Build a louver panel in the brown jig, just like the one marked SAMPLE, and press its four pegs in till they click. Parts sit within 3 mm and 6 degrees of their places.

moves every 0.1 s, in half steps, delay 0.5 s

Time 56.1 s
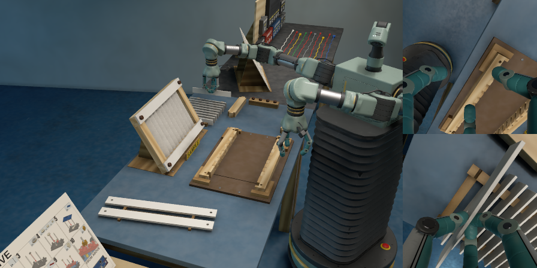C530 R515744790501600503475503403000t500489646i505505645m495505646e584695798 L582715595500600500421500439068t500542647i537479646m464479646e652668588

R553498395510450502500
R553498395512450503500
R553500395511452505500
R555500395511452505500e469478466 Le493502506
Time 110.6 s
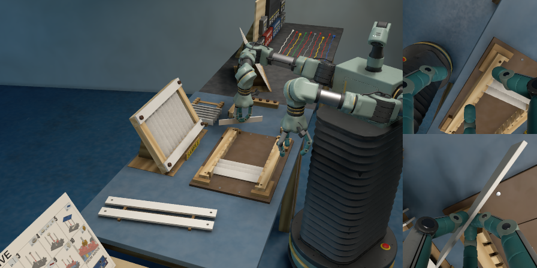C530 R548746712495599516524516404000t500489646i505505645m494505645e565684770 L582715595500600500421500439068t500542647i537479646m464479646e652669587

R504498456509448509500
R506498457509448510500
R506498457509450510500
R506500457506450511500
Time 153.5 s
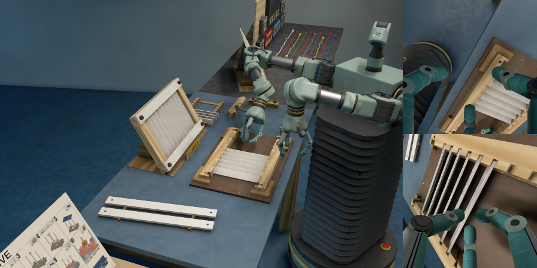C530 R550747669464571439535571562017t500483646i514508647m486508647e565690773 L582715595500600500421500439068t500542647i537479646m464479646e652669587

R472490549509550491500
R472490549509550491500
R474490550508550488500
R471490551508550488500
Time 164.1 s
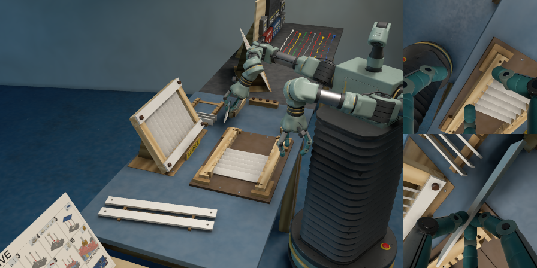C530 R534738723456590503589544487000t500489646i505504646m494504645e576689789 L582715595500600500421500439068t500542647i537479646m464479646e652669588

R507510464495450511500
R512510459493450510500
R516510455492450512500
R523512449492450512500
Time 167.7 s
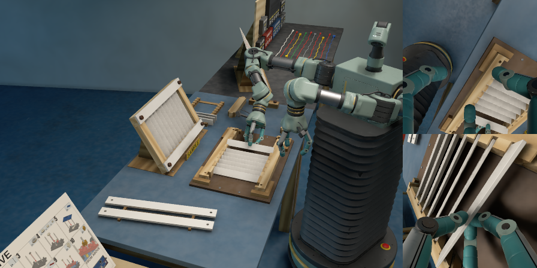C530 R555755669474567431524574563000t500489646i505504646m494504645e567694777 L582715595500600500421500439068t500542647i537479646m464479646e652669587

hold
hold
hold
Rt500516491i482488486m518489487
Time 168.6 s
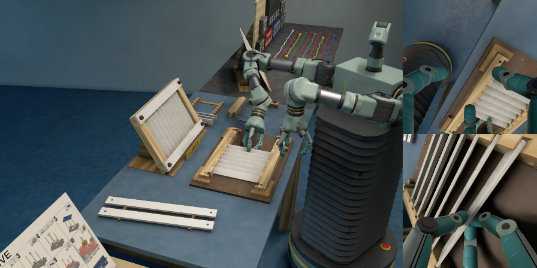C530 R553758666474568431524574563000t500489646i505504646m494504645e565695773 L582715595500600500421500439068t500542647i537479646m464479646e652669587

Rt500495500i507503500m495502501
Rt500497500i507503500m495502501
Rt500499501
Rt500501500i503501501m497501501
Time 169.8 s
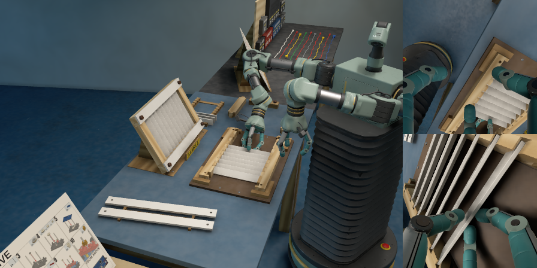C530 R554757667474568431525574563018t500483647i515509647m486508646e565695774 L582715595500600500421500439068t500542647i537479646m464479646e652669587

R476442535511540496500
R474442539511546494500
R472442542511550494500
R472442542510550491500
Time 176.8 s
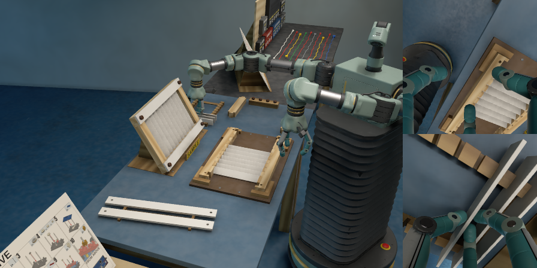C530 R495759756500600500463500407009t500487647i511507647m489506647e564695771 L582715595500600500421500439068t500542647i537479646m464479646e652669587

Rt500524487i476484478m526485480
R504492500
R504478500i478485481m523486482
R504460500t500521488
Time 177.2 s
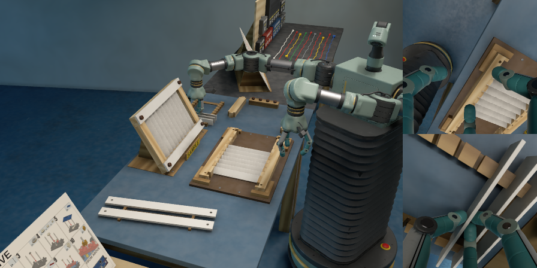C530 R495759756500600500463500407007t500487647i507505648m490507647e564695771 L582715595500600500421500439068t500542647i537479646m464479646e652669587

R504444500i478485480
R504436500t500521487
R507436499502498501500e494468489
R512438499503496499500
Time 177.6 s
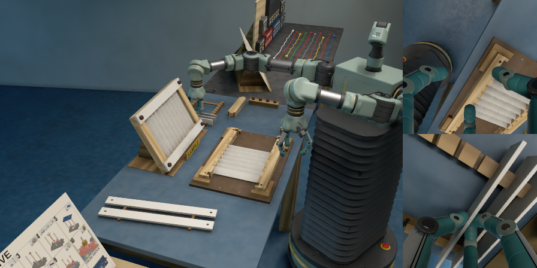C530 R495759756500600500463500407000t500490646i504505646m494505645e564695771 L582715595500600500421500439068t500542647i537479646m464479646e652669587

R526450501503488499500
R543464502505478498500
R564476504507468499500
R579484505510460498500
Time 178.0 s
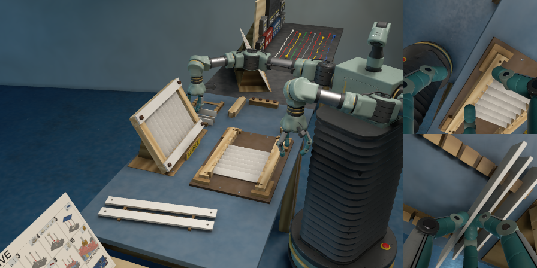C530 R495752756500600500463500407000t500490646i504505646m494505645e564692771 L582715595500600500421500439068t500542647i537479646m464479646e652669587

R590488505512454499500
R594488505512452499500
R591490501513452499500
R587490497513452501500
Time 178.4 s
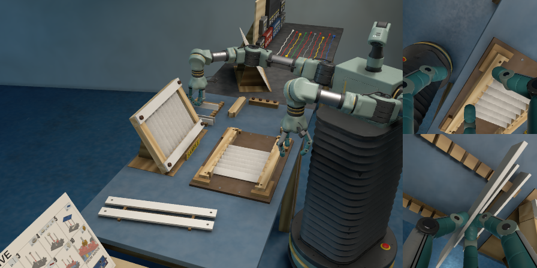C530 R497744756500600502469502405000t500490646i504505646m494505645e566688774 L582715595500600500421500439068t500542647i537479646m464479646e652669587

R579490494513450501500
R571492488513450501500
R563492482512450503500
R553494475512452503500
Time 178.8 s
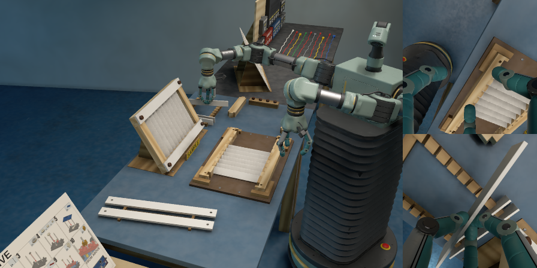C530 R512742756500600508495508400000t500490646i504505646m494505645e574690787 L583715595500600500421500439068t500542647i537479646m464479646e652669587

R542496469511450505500
R535498465511450505500
R527500459511450505500
R520500454510452507500
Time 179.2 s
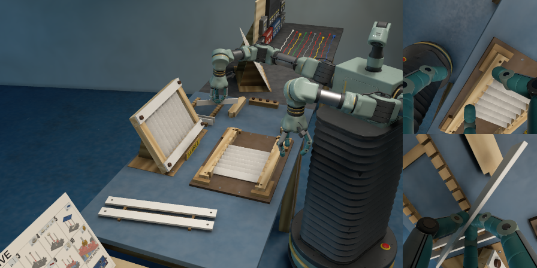C530 R523741755495599515521516404000t500490646i504505646m494505645e579692793 L583715595500600500421500439068t500542647i537479646m464479646e652669587

R515500452508452506500
R512500448508450508500
R512500448507450510500
R512500448507450510500
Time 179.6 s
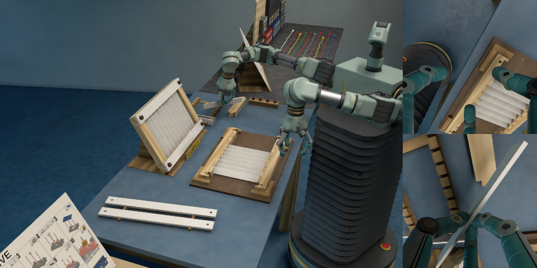C530 R529741751489598519543521412000t500490646i504505646m494505645e580693794 L582715595500600500421500439068t500542647i537479646m464479646e652669587

R511500450506450511500
R509500449506450511500
R509500449506450511500
R511500450504450511500
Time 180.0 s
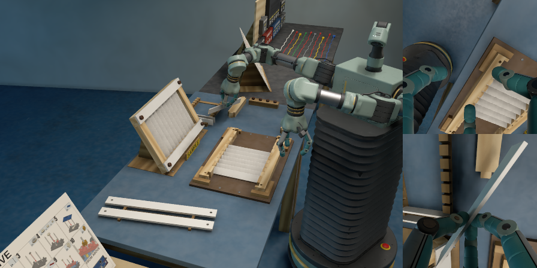C530 R531742743480596520566528430000t500490646i504505646m494505645e578692792 L582715595500600500421500439068t500542647i537479646m464479646e652669587

R511502450503452512500e495490491
R511502450501452512500e493492490
R511500450501450513500
R511500450501450513500
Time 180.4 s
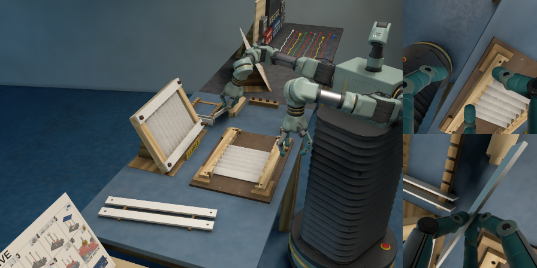C530 R532742736470594517579534449000t500490646i504505646m494505645e577691791 L582715595500600500421500439068t500542647i537479646m464479646e652669587

R510502452501450513500
R510502452499450513500
R513502451499450513500
R516502450497450512500
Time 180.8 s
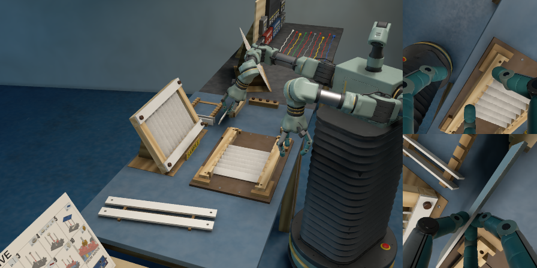C530 R532743727461591510587540472000t500490646i504505646m494505645e576690789 L582715595500600500421500439068t500542647i537479646m464479646e652669587

R520500450497452512500
R522502451497450512500
R525502450495450511500
R527504449494450513500
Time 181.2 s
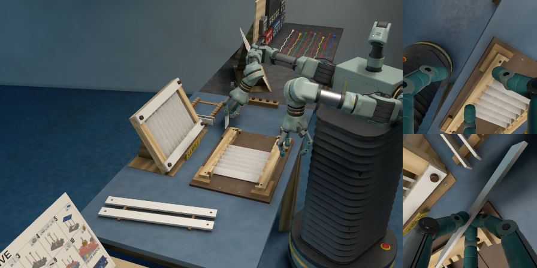C530 R533744719453588499588547497000t500490646i504505646m494505645e576691789 L582715595500600500421500439068t500542647i537479646m464479646e652669587

R532504448492450512500
R536504448492450512500
R539504447491450509500
R544506445491452509500
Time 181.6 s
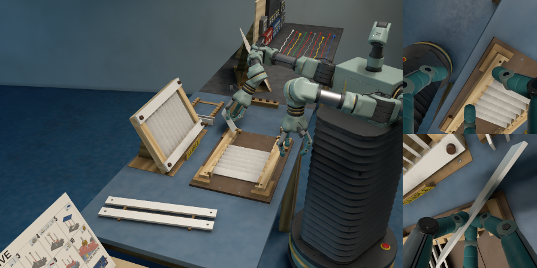C530 R535744711450585485583552519000t500490646i504505646m494505645e576692789 L582715595500600500421500439068t500542647i537479646m464479646e652669587

R547506444491452509500
R549506443491450509500
R553506445490450509500
R556506444489450506500
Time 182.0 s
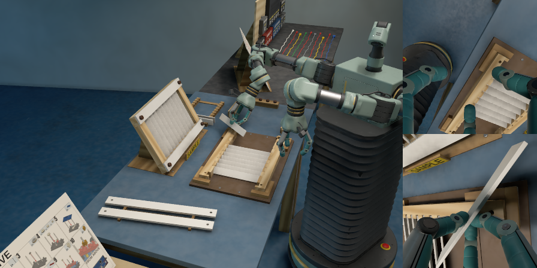C530 R540745701451581467569559541000t500490646i504505646m494505645e577693791 L582715595500600500421500439068t500542647i537479646m464479646e652669587

R557506446489452506500
R556506448489456504500e486496483 Le496500505
R550506457491462505500
R542504464492470503500
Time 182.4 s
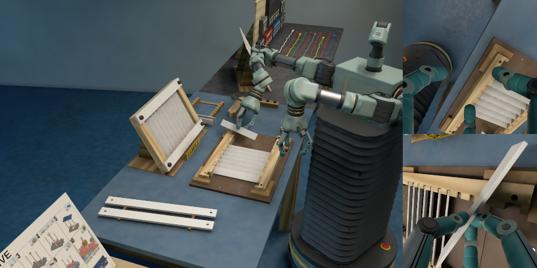C530 R546747692458577451553564555000t500490646i504505646m494505645e576694790 L582715595500600500421500439068t500542647i537479646m464479646e652669587

R528502475495480502500
hold
hold
hold
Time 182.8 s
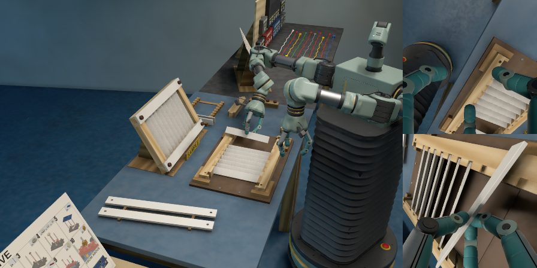C530 R555748683470573438536569563000t500490646i504505646m494505645e575694788 L582715595500600500421500439068t500542647i537479646m464479646e652669588

hold
R503504499499500502500
R501510498497500503500
R500516496494500504500
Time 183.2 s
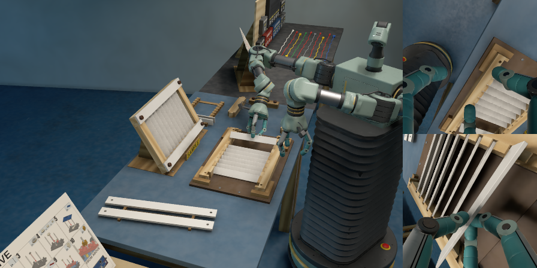C530 R559749679476570433528571565000t500490646i504505646m494505645e574694787 L582715595500600500421500439068t500542647i537479646m464479646e652669588

R499516497494498504500
R498512499
R497506501
R499506502500500504500
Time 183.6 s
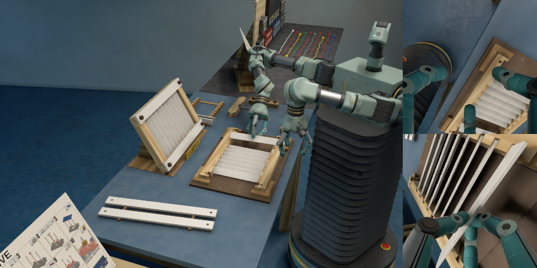C530 R559749678476570433528571565000t500490646i504505646m494505645e574694787 L582715595500600500421500439068t500542647i537479646m464479646e652669588

R502508501501500507500
R502508496
R502508490502500505500
R499510487
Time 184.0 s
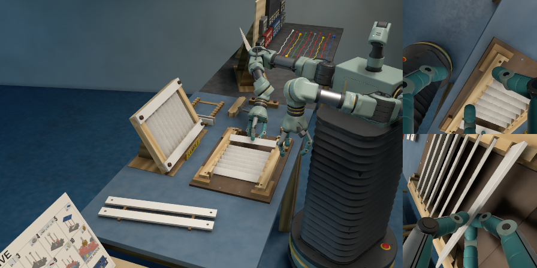C530 R558752678476568431526573563000t500490646i504505646m494505645e574696787 L582715595500600500421500439068t500542647i537479646m464479646e652669588

R498514484
R497514483
R497514483
R497514483
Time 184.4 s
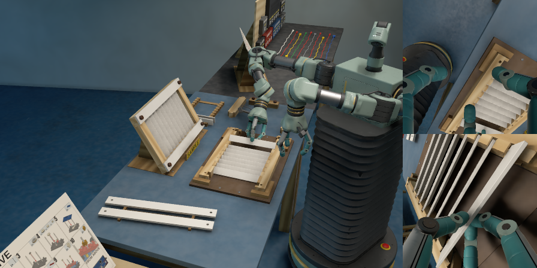C530 R558754678474568431524574563000t500490646i504505646m494505645e573696786 L583715595500600500421500439068t500542647i537479646m464479646e652669588

R498514484
hold
R501504492
hold
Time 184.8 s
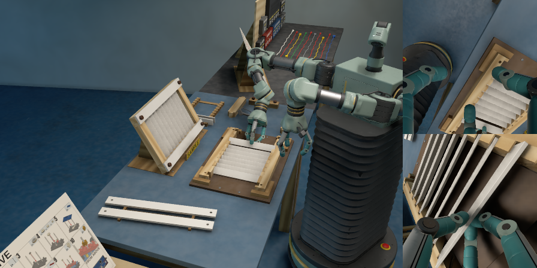C530 R557756675473568431523573564000t500490646i504505646m494505645e571697783 L582715595500600500421500439068t500542647i537479646m464479646e652669588

hold
hold
Rt500516491i482488486m517489487
Rt500506497i494496496m506496496
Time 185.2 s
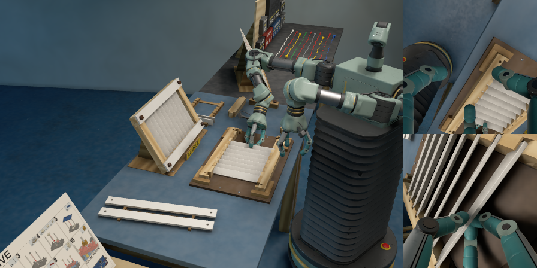C530 R556758673473568431523573564000t500490646i504505646m494505645e570697781 L582715595500600500421500439068t500542647i537479646m464479646e652669588

Rt500499500i501500500m499500500
Rt500498500i502501500m498501500
Rt500497500i503501500m497501500
Rt500497499i503501499m497501499
Rt500495500i507502500m495501501
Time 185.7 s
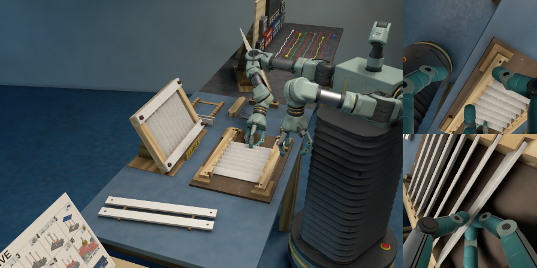C530 R556759673473568431523574564001t500490646i505506646m494506645e569697780 L582715595500600500421500439068t500542647i537479646m464479646e652669588

Rt500496500i507502500
Rt500498500m496501501
Ri503500501
R503494503
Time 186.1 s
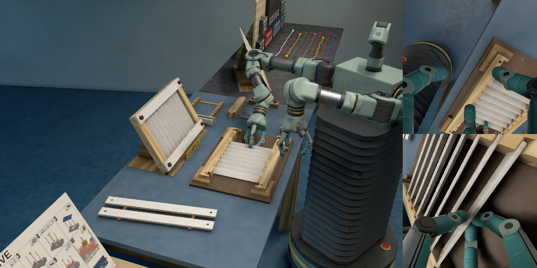C530 R556759673473568431523574564007t500487647i507507646m491507645e569697780 L582715595500600500421500439068t500542647i537479646m464479646e652669588

R508480517
R513464530
R515444535
R509432535500502500500
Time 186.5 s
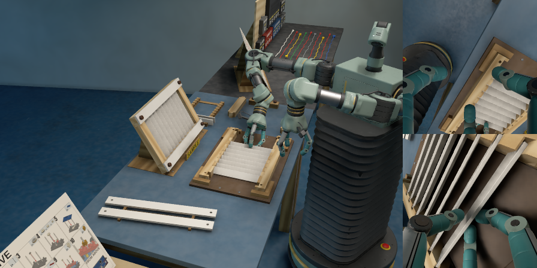C530 R556759673473568431523574564016t500483646i514509646m487508646e569697780 L582715595500600500421500439068t500542647i537479646m464479646e652669588

R486440542503512499500
R460454555505522498500
R434470574508532497500
R419480589509540495500
